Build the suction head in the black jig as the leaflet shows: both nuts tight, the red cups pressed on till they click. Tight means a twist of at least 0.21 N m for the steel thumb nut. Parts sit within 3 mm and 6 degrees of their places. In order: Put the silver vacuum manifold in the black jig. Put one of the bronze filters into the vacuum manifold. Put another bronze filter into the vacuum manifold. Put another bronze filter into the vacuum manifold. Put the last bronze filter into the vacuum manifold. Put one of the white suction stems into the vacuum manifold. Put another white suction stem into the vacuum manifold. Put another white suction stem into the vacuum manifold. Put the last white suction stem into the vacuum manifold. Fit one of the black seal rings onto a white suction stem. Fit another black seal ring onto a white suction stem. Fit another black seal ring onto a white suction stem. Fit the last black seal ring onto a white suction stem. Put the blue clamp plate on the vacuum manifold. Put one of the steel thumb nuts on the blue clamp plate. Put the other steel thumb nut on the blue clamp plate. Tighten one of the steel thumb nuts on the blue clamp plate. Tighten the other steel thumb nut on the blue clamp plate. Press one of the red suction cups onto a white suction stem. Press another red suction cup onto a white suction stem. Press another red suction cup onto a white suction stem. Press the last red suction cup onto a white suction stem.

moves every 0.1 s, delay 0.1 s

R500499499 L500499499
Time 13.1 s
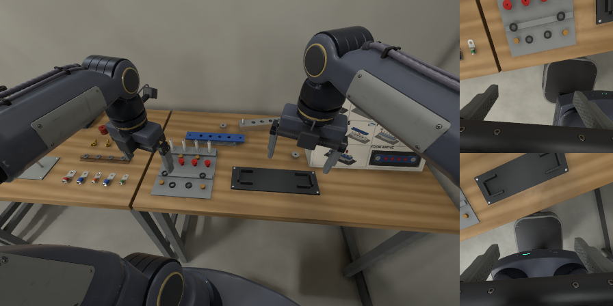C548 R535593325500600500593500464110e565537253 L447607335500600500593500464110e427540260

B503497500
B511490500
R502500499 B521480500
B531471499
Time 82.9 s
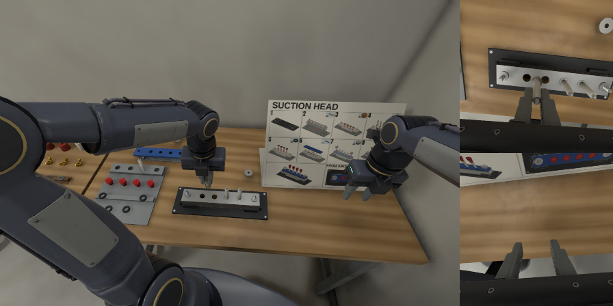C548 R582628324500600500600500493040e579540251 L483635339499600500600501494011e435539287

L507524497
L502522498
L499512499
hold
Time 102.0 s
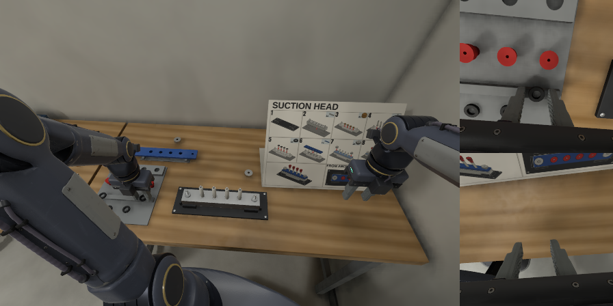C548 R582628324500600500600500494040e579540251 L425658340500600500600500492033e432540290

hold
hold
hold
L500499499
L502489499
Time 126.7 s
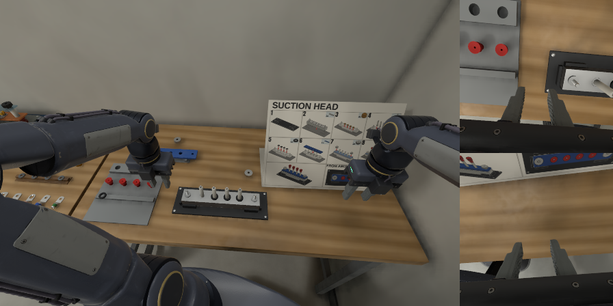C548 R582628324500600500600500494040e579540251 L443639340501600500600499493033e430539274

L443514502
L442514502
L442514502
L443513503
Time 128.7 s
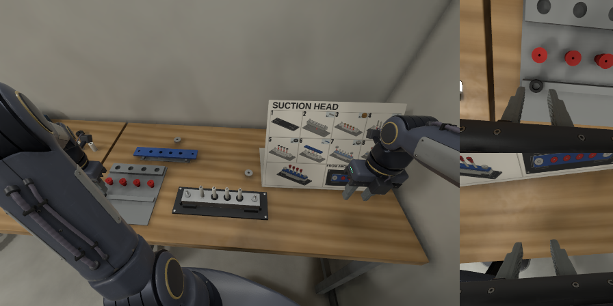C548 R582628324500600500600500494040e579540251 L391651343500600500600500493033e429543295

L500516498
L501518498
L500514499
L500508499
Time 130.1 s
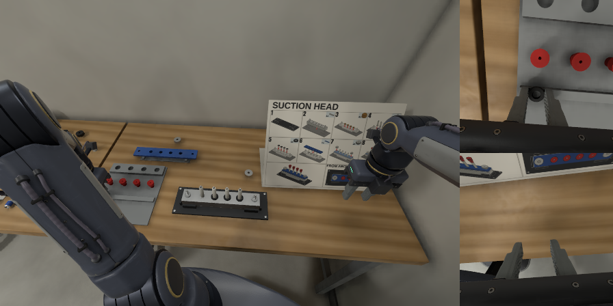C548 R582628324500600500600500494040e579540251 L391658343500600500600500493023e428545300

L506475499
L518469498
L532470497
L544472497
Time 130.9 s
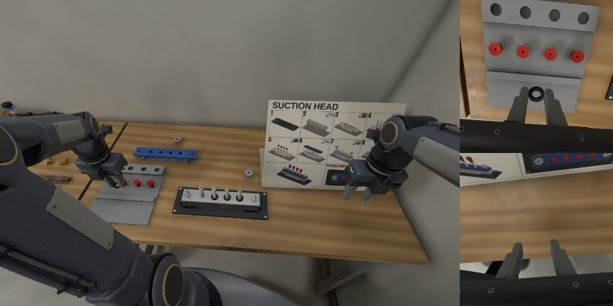C548 R582628324500600500600500494040e579540251 L413640342500600500600500493023e432539279

L552482496
L554483497
L554485497
L554487496
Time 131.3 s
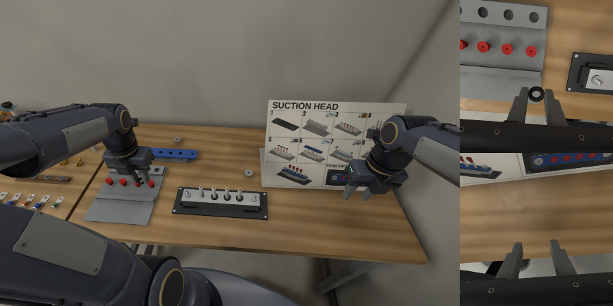C548 R582628324500600500600500493040e579540251 L435633341499600500600501493023e430539271

L554488496
L555489496
L554492497
L551496497
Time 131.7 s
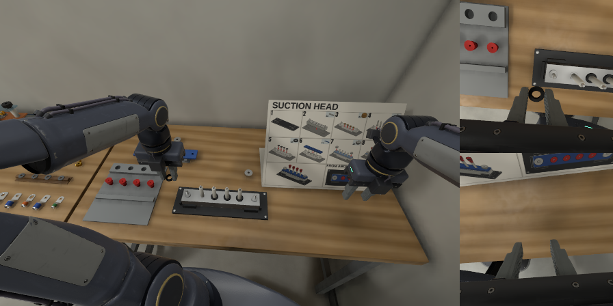C548 R582628324500600500600500494040e579540251 L457628339499600500600501493023e429539273

L545502497
L529511498
L514519498
L504521499
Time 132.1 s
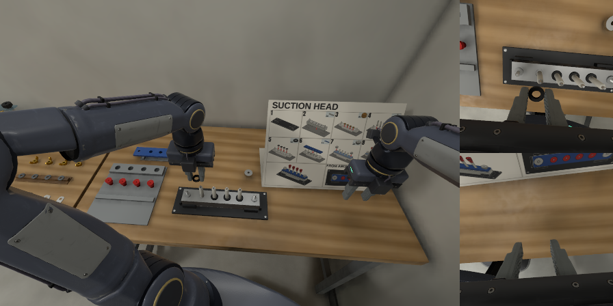C548 R582628324500600500600500493040e579540251 L475629339499600500600501493023e432539281

L501520499
L500512500
L499504499
hold
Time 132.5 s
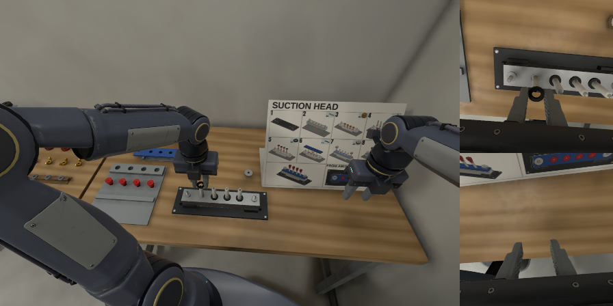C548 R582628324500600500600500494040e579540251 L476636339500600500600500493023e434539285

hold
hold
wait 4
L499505500
L499510500
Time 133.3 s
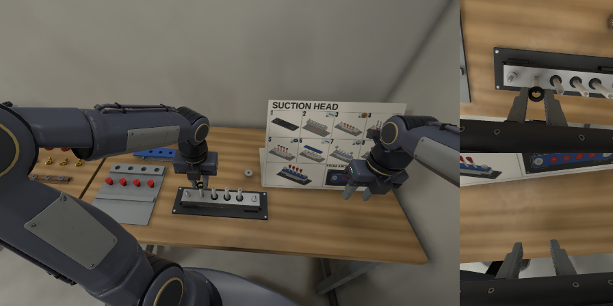C548 R582628324500600500600500494040e579540251 L476636339500600500600500493023e434539285

L499515499
L500517499
L500523499
L500526499
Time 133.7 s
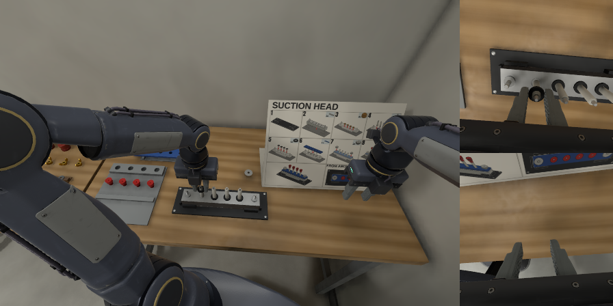C548 R582628324500600500600500494040e579540251 L475643339500600500600500493023e435539288

L499523499
L499516499
L500508499
hold
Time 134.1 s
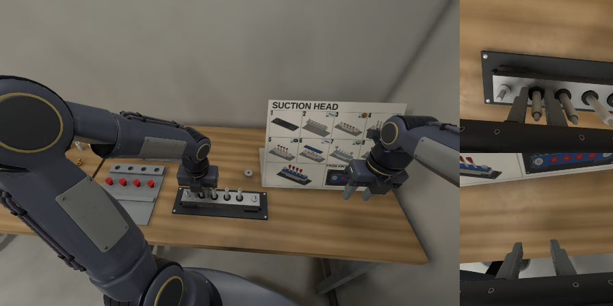C548 R582628324500600500600500494040e579540251 L475652339500600500600500493023e438540295

hold
hold
L500499499
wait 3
L500500499500500500514
L500500500500500500506
hold
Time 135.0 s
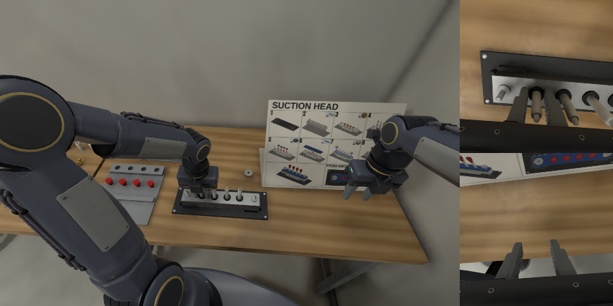C548 R582628324500600500600500494040e579540251 L475652339500600500600500493023e438540295

hold
hold
hold
hold
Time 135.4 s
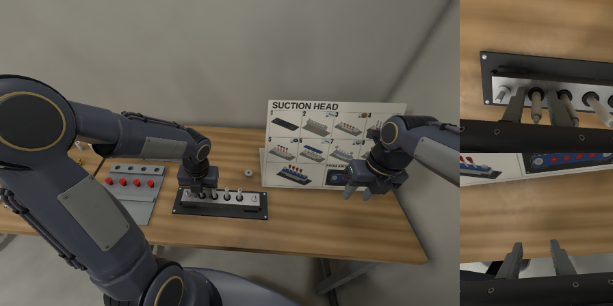C548 R582628324500600500600500494040e579540251 L475652339500600500600500493029e438540295

hold
L500494499
L500481499
L500469499501502500500
L499464499500505500500
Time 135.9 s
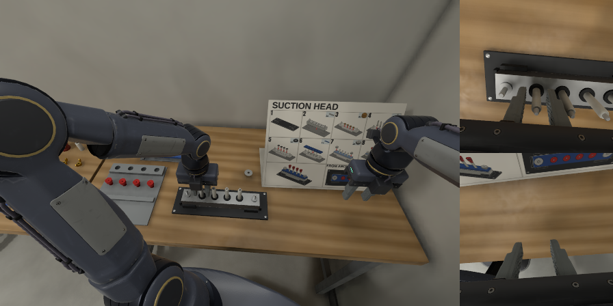C548 R582628324500600500600500494040e579540251 L475647339500600500600500493029e437540293

L497466502500508500500
L495472506500511500500
L491482511500514500531
L486489516500516500500
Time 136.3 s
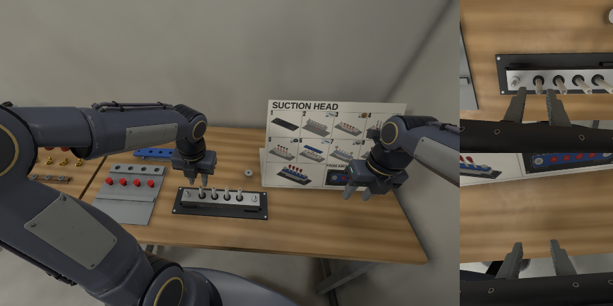C548 R582628324500600500600500494040e579540251 L474635341500600500598500480029e434539285

L483495520500517500500
L482500522500518501500
L481503523500519501500
L481505523500519500500
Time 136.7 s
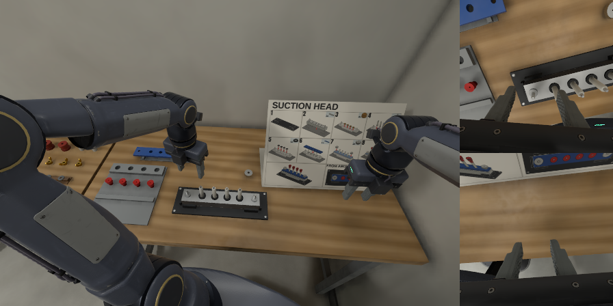C548 R582628324500600500600500494040e579540251 L468633348500600500591500459060e434539287

L480506523500519500500
L481508522501519500500
L481509522501520500500
L482509522501519500500
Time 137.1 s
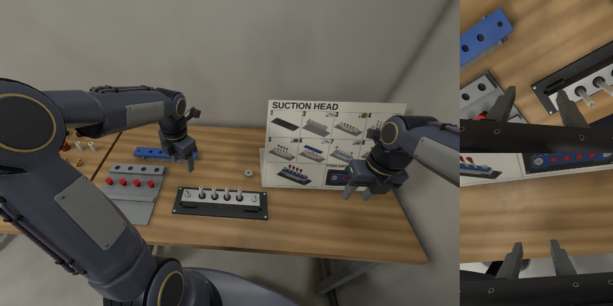C548 R582628324500600501600500494040e579540251 L460636358500600500577500436060e435540293

L482509522500518501500
L482509522500519501500
L482509522500519500500
L482509522501519500500
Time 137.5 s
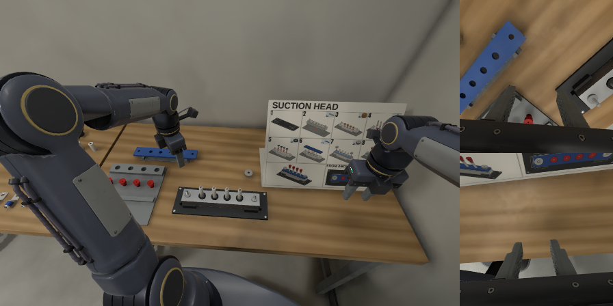C548 R582628324500600501600500494040e579540251 L452640369500600500554500416060e435543301

L482509522501519500500
L482509522501519500500
L482509522500519500500
L482509522500519500500
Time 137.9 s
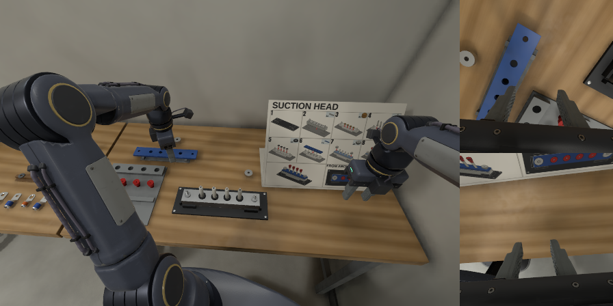C548 R582628324500600501600500494040e579540251 L444644378500600500529500404060e434547309

L482508521501518500500
L482506521501518500500
L484505519501516501500
L488503515500513501500
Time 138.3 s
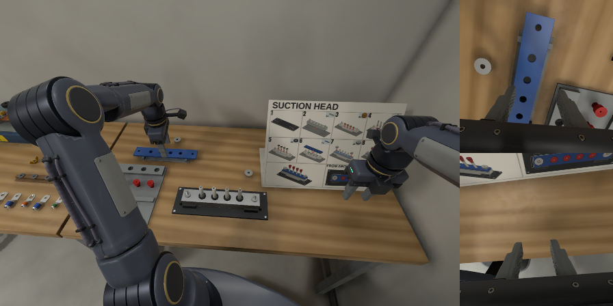C548 R582628324500600501600500494040e579540251 L437648387500600500503500400060e432553316

L492502509500508500500
L496500504501504500500
hold
hold
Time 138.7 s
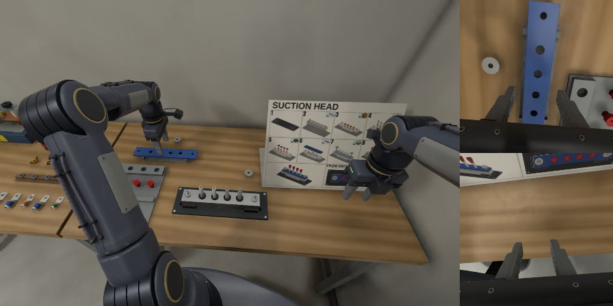C548 R582628324500600500600500494040e579540251 L434649391500600500492500400060e431556320

hold
hold
L501510499
L501522498
L500526498
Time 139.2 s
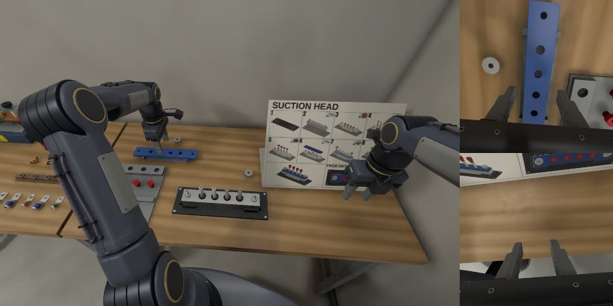C548 R582628324500600500600500494040e579540251 L434650391500600500493500400060e431557320

L500520499
L500511499
hold
hold
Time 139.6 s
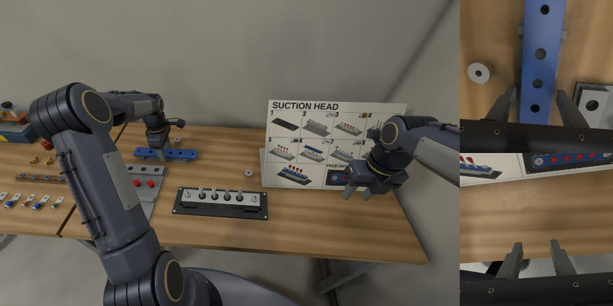C548 R582628324500600500600500494040e579540251 L434659391500600500493500400060e431559323

L500499499500500500460
hold
hold
hold
hold
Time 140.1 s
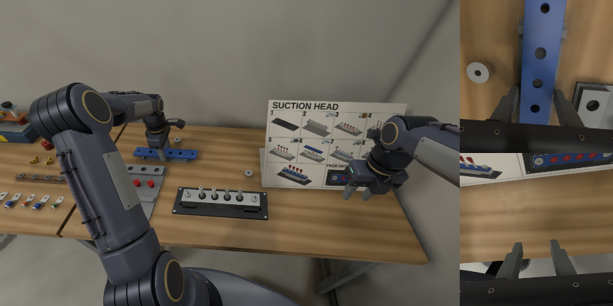C548 R582628324500600500600500494040e579540251 L434659391500600500493500400044e430560323

L501499499
L501497499
L501485499
L503471497
L512464488
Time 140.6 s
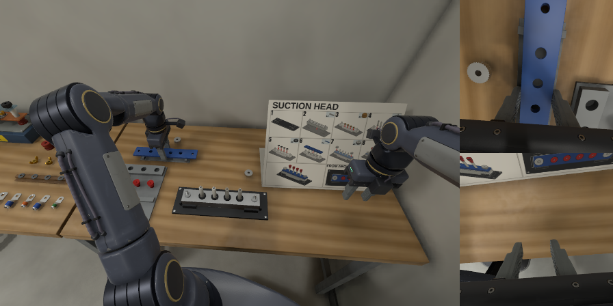C548 R582628324500600500600500494040e579540251 L434657390500600500493500400043e431559323

L523465478
L532469470
L536472465
L539475462
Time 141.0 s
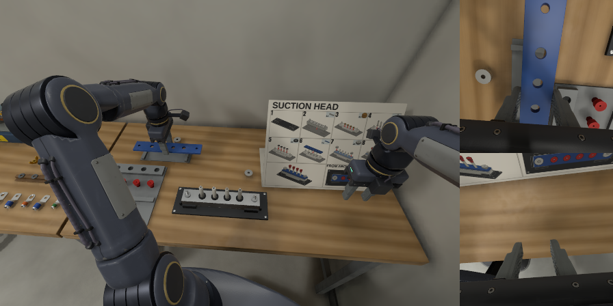C548 R582628324500600500600500494040e579540251 L442644383500600501493500400043e433550313

L539477462
L541479461
L541481460
L542482460
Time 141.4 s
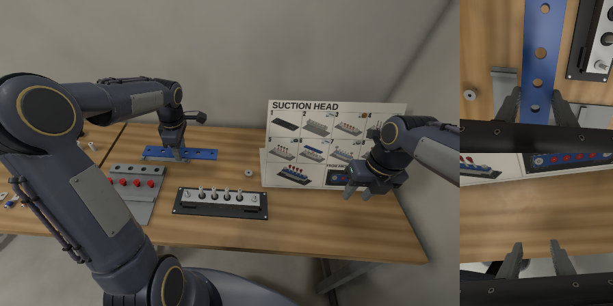C548 R582628324500600500600500494040e579540251 L458635368500600501493501400043e435543300

L541484461
L542486460
L542489459
L540494462
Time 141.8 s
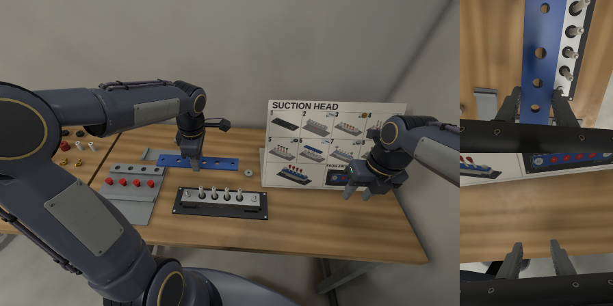C548 R582628324500600500600500494040e579540251 L473629354499600501493500400043e435540291

L536500466
L524510477
L512518488
L505521495
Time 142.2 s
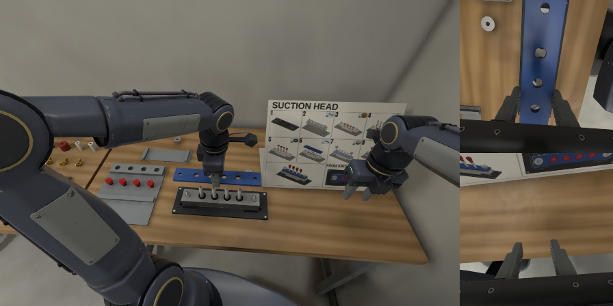C548 R582628324500600500600500493040e579540251 L489629339499600500493500400043e436539290

L501520498
L500512499
hold
hold
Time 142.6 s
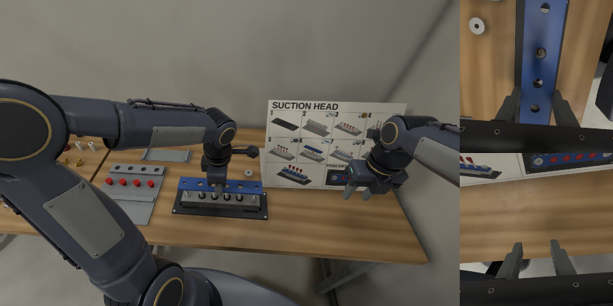C548 R582628324500600500600500494040e579540251 L490637338500600500493500400043e438540294

hold
L499500499
L499502500
L499504500
L500505499
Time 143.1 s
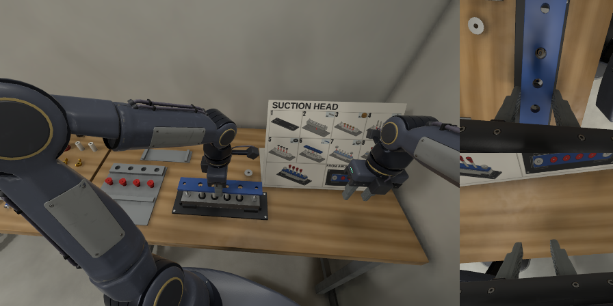C548 R582628324500600500600500494040e579540251 L490638338500600500493500400043e438540294

L500505499
L500505499
L500504499
L500504499
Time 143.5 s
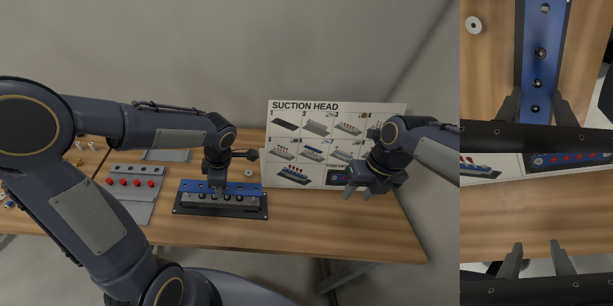C548 R582628324500600500600500494040e579540251 L490640338500600500493500400043e439540296

L499504499
L499505499
L500505499
L500505499
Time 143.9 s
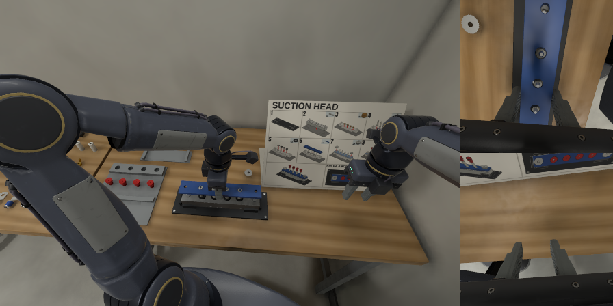C548 R582628324500600500600500494040e579540251 L490643338500600500493500400043e439541297

L500505499
L500505499
L500505499
L500504499
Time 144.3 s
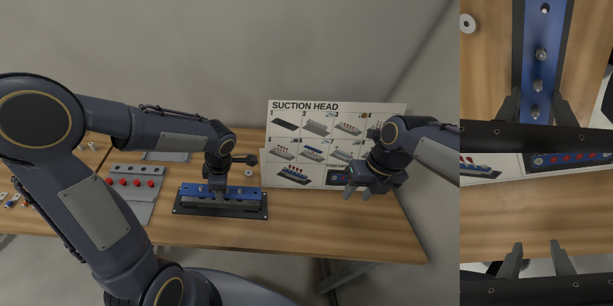C548 R582628324500600500600500494040e579540251 L490645338500600500493500400043e440541299

L499504499
L499505499
L500505499
L500505499
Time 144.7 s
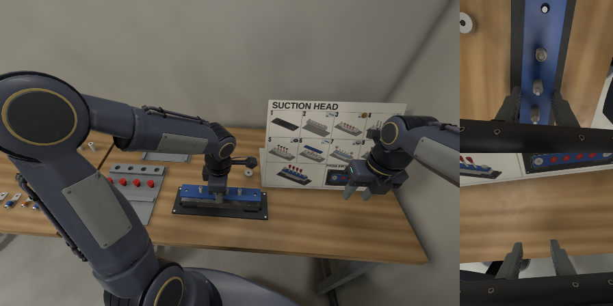C548 R582628324500600500600500494040e579540251 L490648338500600500493500400043e440541300

L500505499
L499505499
L500504500
L500504499
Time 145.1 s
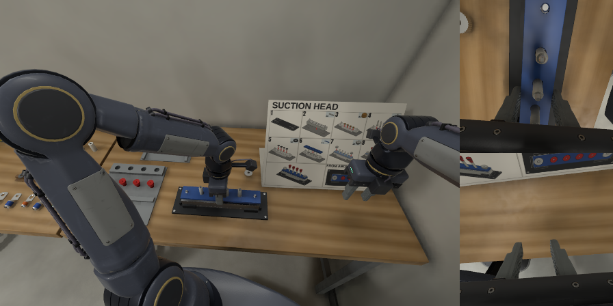C548 R582628324500600500600500494040e579540251 L490650338500600500493500400043e441542302

L500503499
hold
hold
L500499499
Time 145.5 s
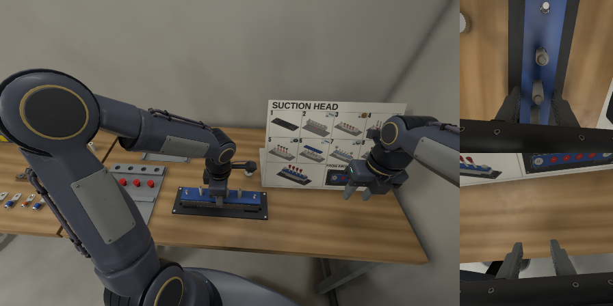C548 R582628324500600501600500494040e579540251 L490651338500600500493500400043e442542303

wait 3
L500499499500500500514
L500499499500500500510
hold
hold
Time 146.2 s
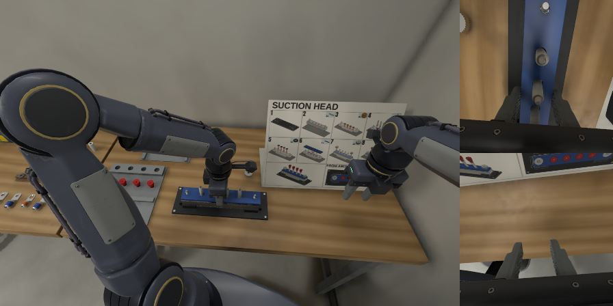C548 R582628324500600500600500494040e579540251 L490651338500600500493500400043e442542303

hold
hold
R499499500 L499498500
R492497504500496500500 L499488500
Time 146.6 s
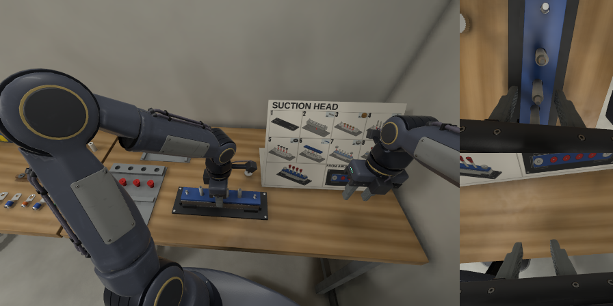C548 R582628324500600500600500494040e579540251 L490651338500600500493500400053e442542303

R482495510500490500500 L499475500
R473492516500485500500 L499463500500498499500
R467491519500483500503 L498460501500495500500
R465491521500481500500 L495466507500491500500
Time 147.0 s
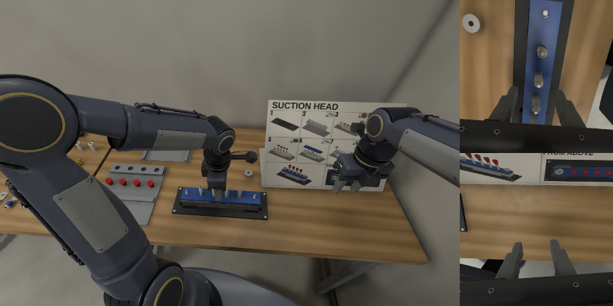C548 R574626329500600500600500509040e578540254 L490640338500600500495500400053e439541297

R464491521500480500500 L490475514500487500488
R464492522501480500500 L484487523500484500500
R463492522501481500500 L480494529500482500500
R464493521500481500500 L478501531500481500500
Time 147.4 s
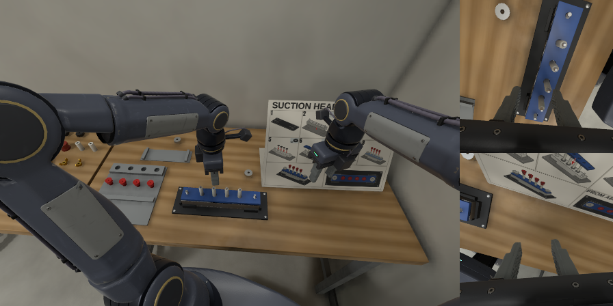C548 R559623338500600501593500536043e574542263 L485632345500600500514500401041e437540293

R464493521500481500500 L478505531500481500500
R464494521500480500500 L478508532500481500500
R464494522501480500500 L478509532500480501500
R464496522501480500500 L479509532501480501500
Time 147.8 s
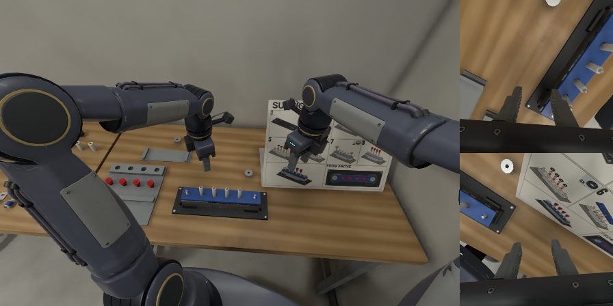C548 R547621346500600500582500557043e569545273 L478633357501600500537499407041e438541298

R464497522500481500500 L479510531501481500500
R464500521500481500500 L479511530501481500500
R464502521500481500500 L479511530500481500500
R465506521501481500500 L480511530500481500500
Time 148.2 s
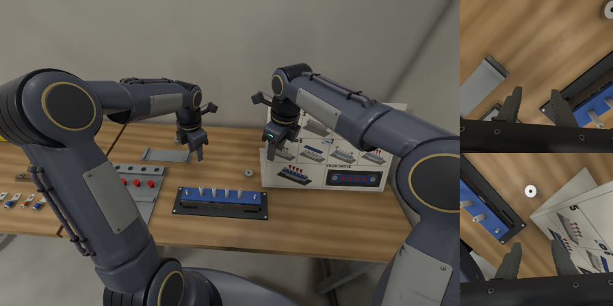C548 R530620356500600500560500580043e562550283 L468639371500600500564500423041e439544306

R466510521501481500500 L479512531501481500500
R472518517500482500500 L480512530501481500500
R479524512500483500500 L480511530501481500500
R488528506501487501500 L480511530500481500500
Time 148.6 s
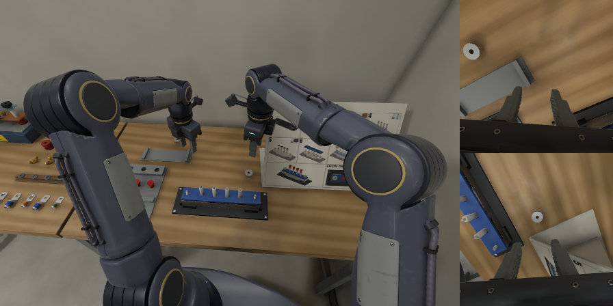C548 R517626365501600500537500593043e553559294 L459644384501600500582499443041e441549315

R496528502501493501500 L479511530500481500500
R501528499501497500500 L479510530501481501500
R501529499 L480510530501482501500
R501529499 L481509530501482500500
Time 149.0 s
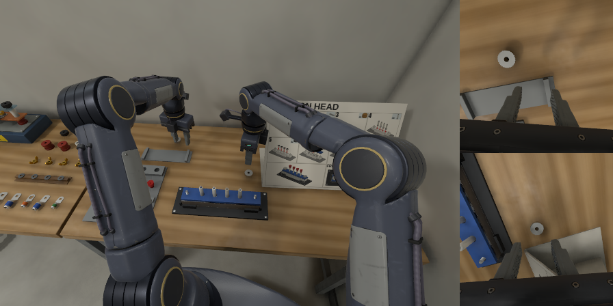C548 R515638366500600501527499596043e552563297 L450649397500600500595500468041e442557325

R501529499 L481508528500482500500
R500526499 L485505523500486500500
R500523499 L488503516501490500500
R501514499 L494501508501495500500
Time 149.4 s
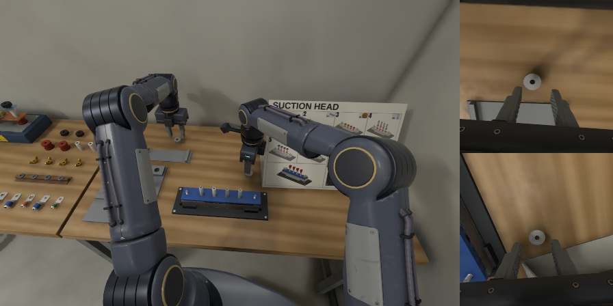C548 R515649366500600501528499596043e552566300 L443652408500600499599500490041e443566334

hold
hold
hold
hold
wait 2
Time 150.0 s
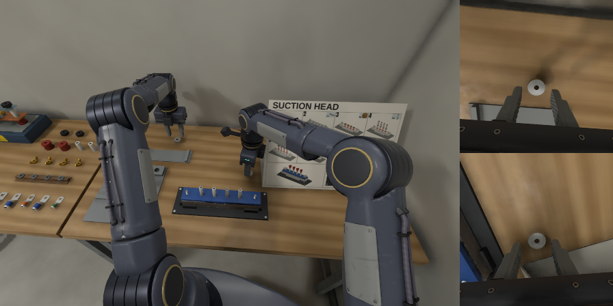C548 R515652366500600501528499596043e552567301 L442652410500600500600500492041e443568335

hold
L501498499
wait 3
R500509499 L501509498
R500518499 L501518498
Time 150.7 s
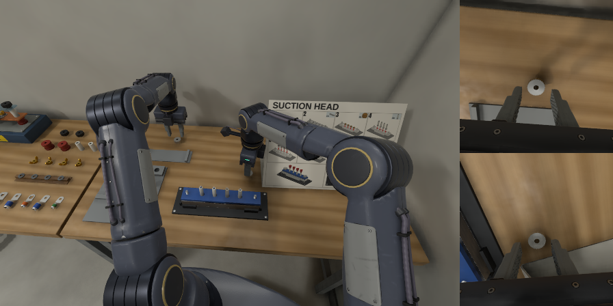C548 R515652366500600501528499596043e552567301 L442652410500600500600500492041e443568335

R501521499499500500500 L500521499
R501517499 L500516500
R501510498 L500509499
hold
